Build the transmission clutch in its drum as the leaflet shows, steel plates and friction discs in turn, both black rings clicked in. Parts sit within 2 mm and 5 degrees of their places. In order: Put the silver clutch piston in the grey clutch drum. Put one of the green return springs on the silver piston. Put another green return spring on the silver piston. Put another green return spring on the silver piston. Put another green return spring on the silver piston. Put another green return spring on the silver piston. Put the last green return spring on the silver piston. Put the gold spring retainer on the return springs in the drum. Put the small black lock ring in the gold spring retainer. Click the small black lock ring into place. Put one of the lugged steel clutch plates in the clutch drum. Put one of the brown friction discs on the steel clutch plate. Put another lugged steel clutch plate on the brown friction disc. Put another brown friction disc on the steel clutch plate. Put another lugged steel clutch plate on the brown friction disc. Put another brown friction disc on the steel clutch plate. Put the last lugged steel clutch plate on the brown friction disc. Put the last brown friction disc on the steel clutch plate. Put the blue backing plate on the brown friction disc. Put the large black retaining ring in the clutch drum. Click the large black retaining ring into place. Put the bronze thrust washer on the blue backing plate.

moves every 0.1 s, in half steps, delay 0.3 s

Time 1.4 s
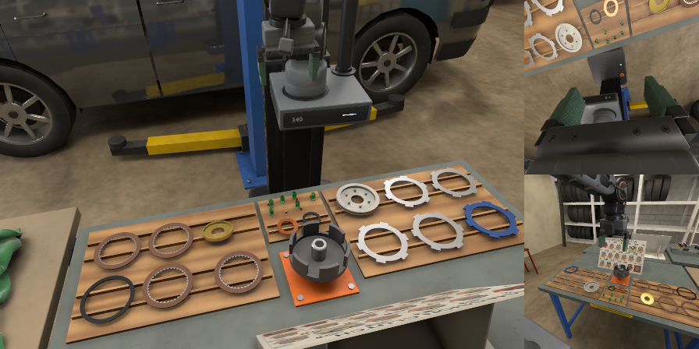C539 R512578429500600501401500490094e529519512

hold
B500500497
B500500488
B500500476
R498500501 B500500463
B500500453
R498500501 B500500444
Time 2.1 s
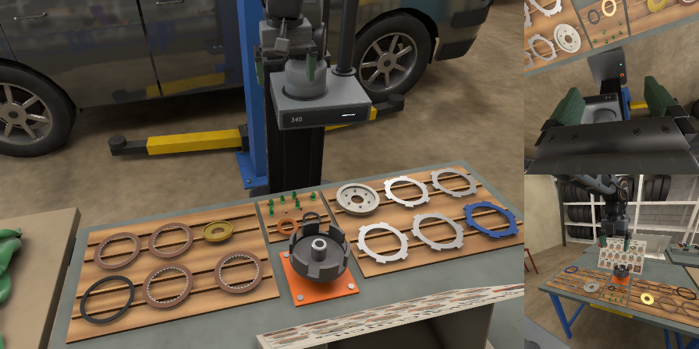C539 R509578430500600501400500493094e528519512

B500500437
B500500431
R498500501 B500500427
B500500424
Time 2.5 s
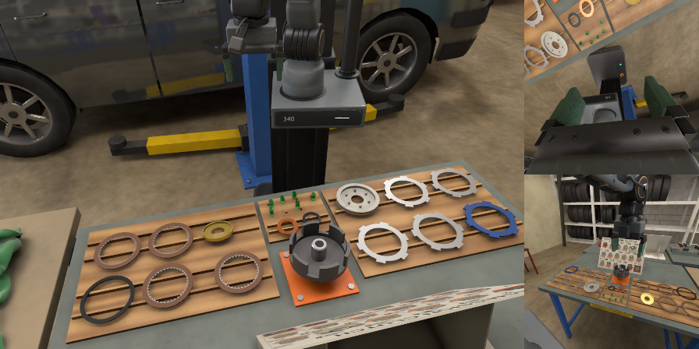C539 R489578435500600501400500510094e522519513

B500500423
B500500423
B500500427
B500500431
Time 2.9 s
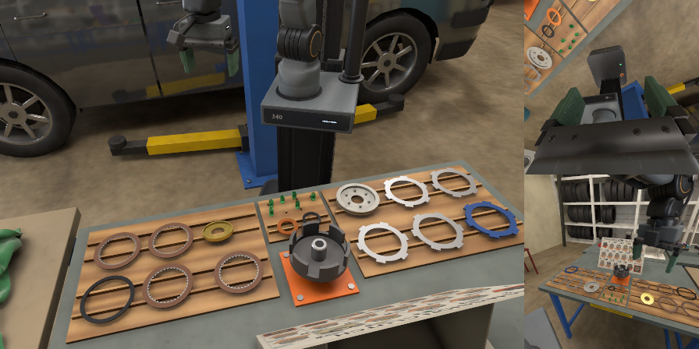C539 R464578448500600501405500532094e514519516

B500500438
B500500446
B500500456
R501500498 B500500466
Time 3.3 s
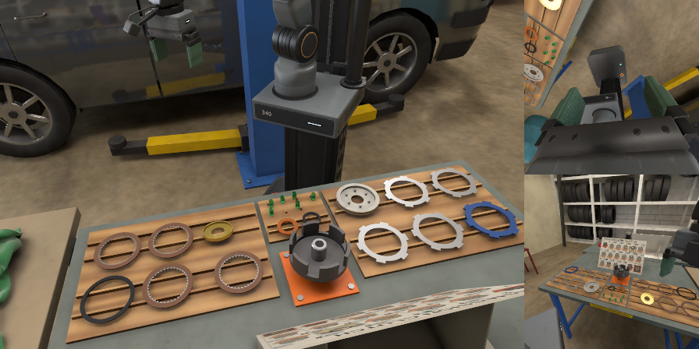C539 R445579464500600501414500551094e508519521

B500500477
B500500489
R502500499 B505500499
B516500501
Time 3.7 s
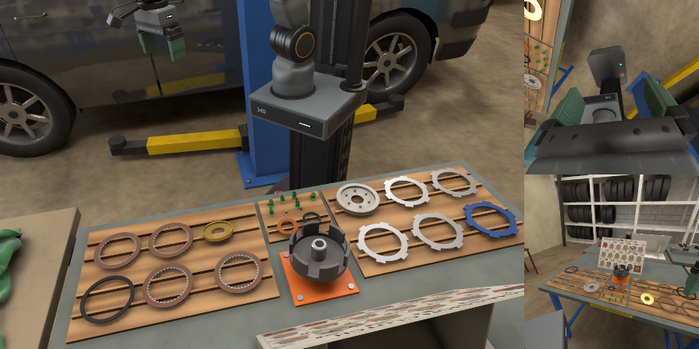C539 R436579474500600501420500561094e505519523

B530500501
B542500501
B551500501
B556500501
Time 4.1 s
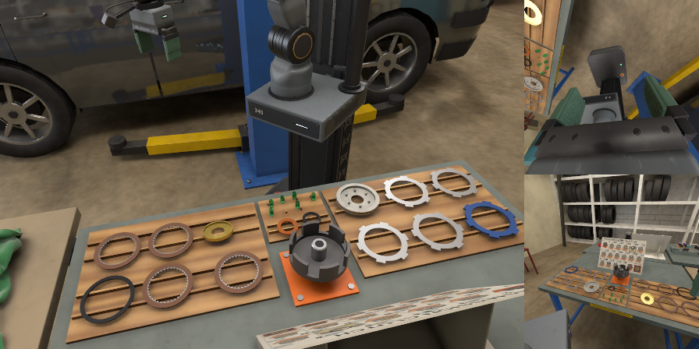C539 R431578467500600500421500561094e501519518

B559500501
B558500501
B551500500
B543500500
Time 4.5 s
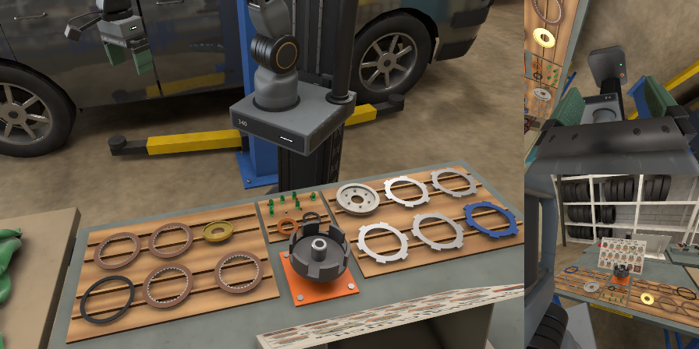C539 R415579447500600501420500561094e486519499

R501498502 B532500500
B518500500
B506500502
B500500510
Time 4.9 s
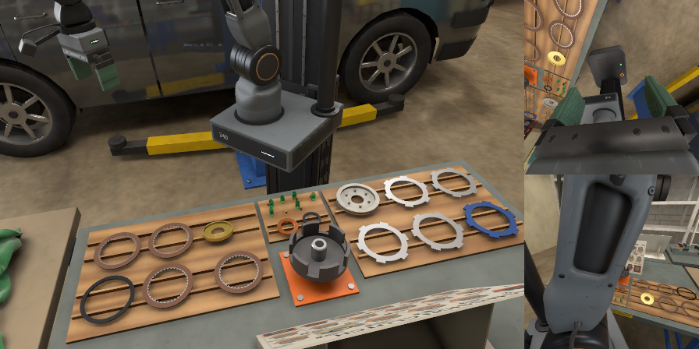C539 R406579434500600501420500561094e474519484

B500500521
B500500534
R501500498 B500500544
B499500553
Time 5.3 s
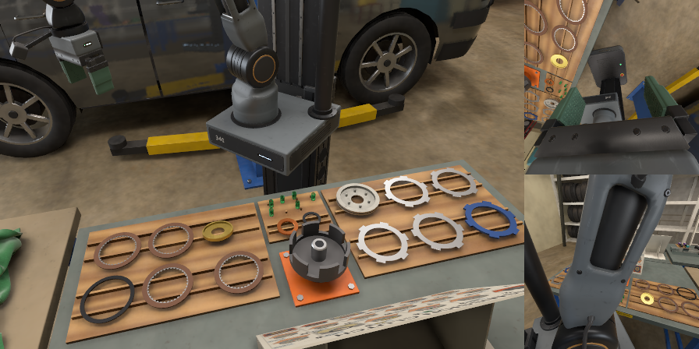C539 R407578430500600501419500558094e474519481

R501500498 B499500561
B500500567
B500500572
B500500576
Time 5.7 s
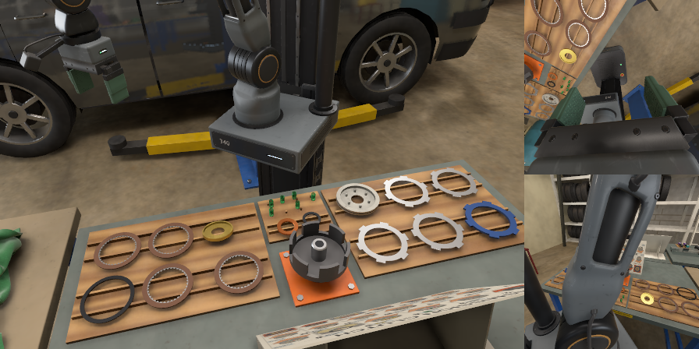C539 R421578416500600501411500545094e479519478

B500500577
B500500577
B500500574
B500500571
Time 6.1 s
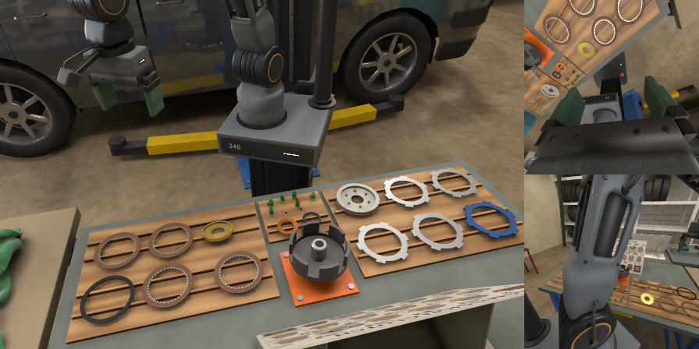C539 R443578401500600501403500523094e486519474

B500500564
B500500556
B500500548
B500500538
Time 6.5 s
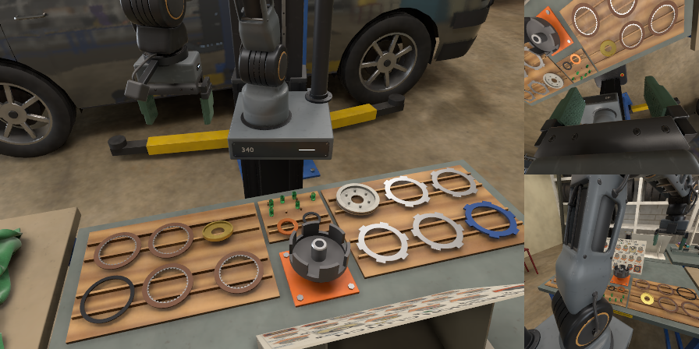C539 R467578391500600501400500502094e493519471

B500500527
R498500501 B500500516
R496500501
hold
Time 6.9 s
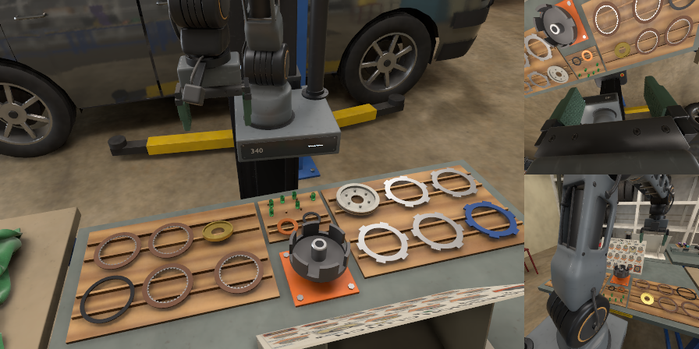C539 R482578388500600501401500490094e498519471

hold
hold
R512512505500500500466 B500500500
R526526512
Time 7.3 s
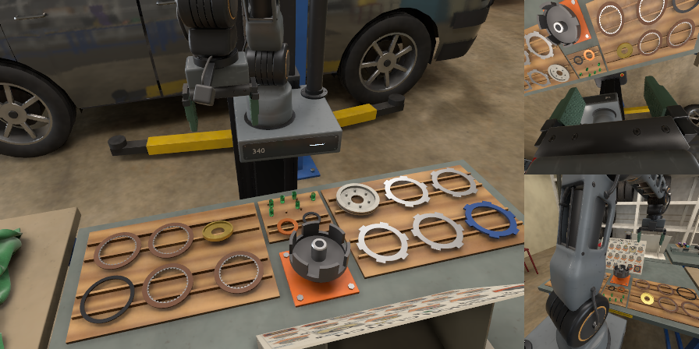C539 R482578388500600501401500489094e498519471

R545544521500502500500
R559562527
R566574530500502500500
R566578530
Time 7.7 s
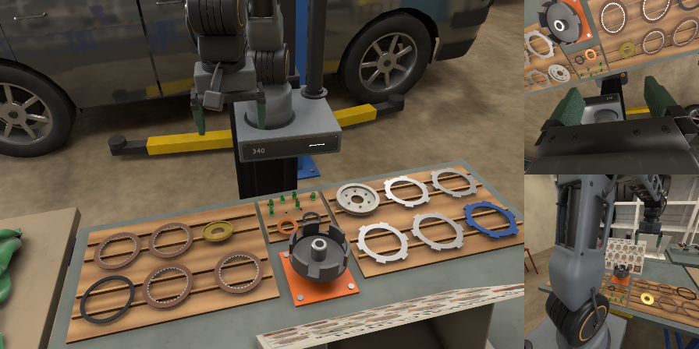C539 R488584390500600501401500490094e499519473

R564584528499502498500
R559586525499502498500
R554588524
R552590523500502500500
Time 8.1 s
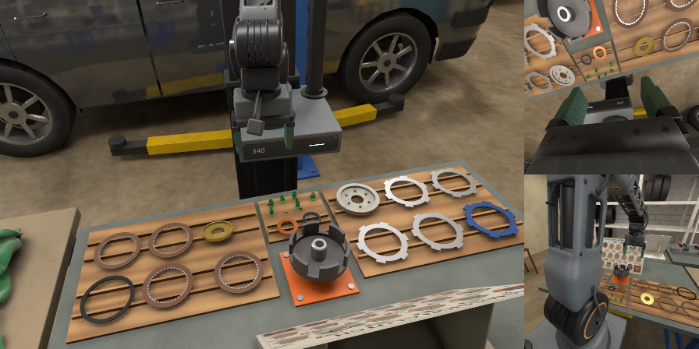C539 R502602397499600500400499491075e502518475

R552588523
R554588524499502498500
R559584527499502498500
R566578530500502500500
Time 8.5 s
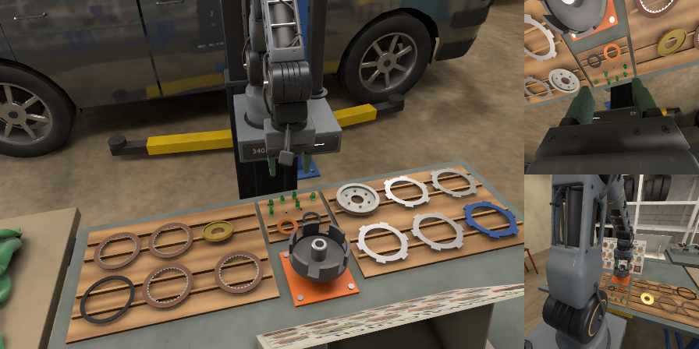C539 R516624403499600500400499492060e505520469

R575568533500502500500
R582560536499502498500
R585552537499502498500
R588550540
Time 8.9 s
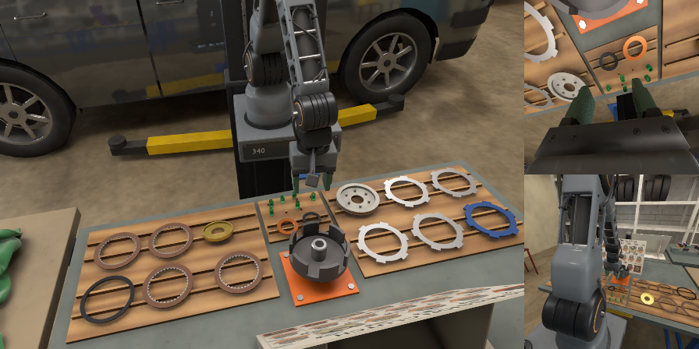C539 R529639409499600500400499494060e512523461

R587546538499502498500
R580542534
R561532527
R542522516502502499500
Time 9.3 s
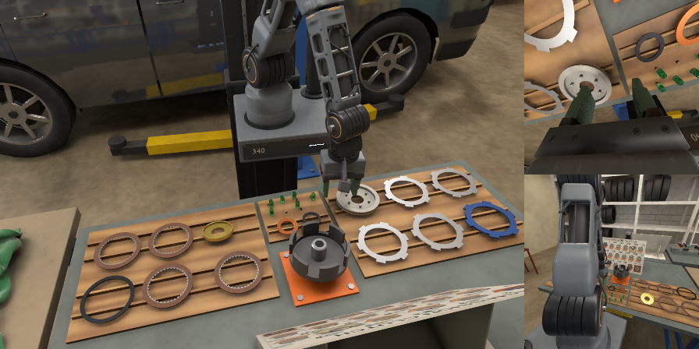C539 R550652419499600500400499496060e524528456

R521510507
R505502503499500498500
R500498500
hold
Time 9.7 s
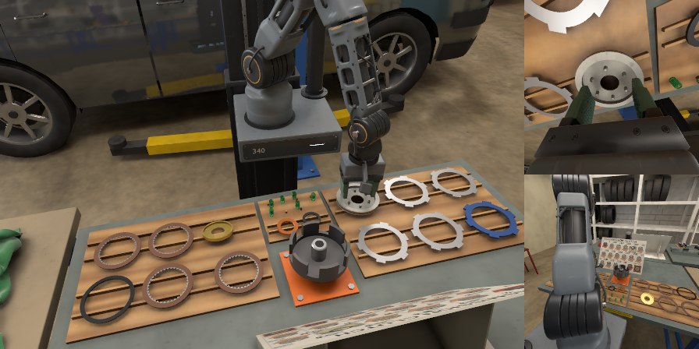C539 R557656423499600500400499497060e531532455

hold
R501506498
R501510498
R500512500
R500514500
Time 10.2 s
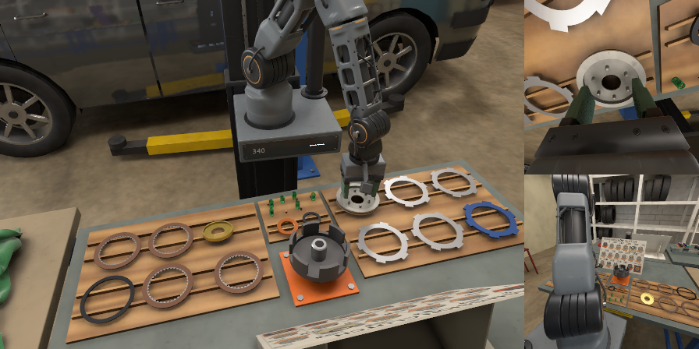C539 R558656422500600500400500497060e531532455

R500516500
R500514500502498499506
R500506500
R500502500500500500500
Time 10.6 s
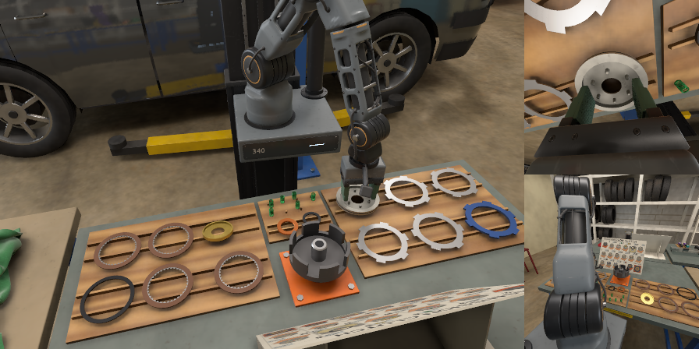C539 R558659422500600500400500496060e533534453

hold
hold
hold
hold
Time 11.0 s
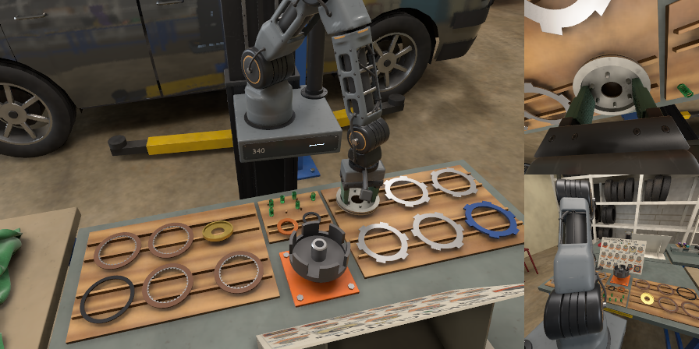C539 R558660422500600501400500496063e533535452

hold
R500484500
R497468497
R486456481500492500500
R475450463500482500500
R469440446500476500500
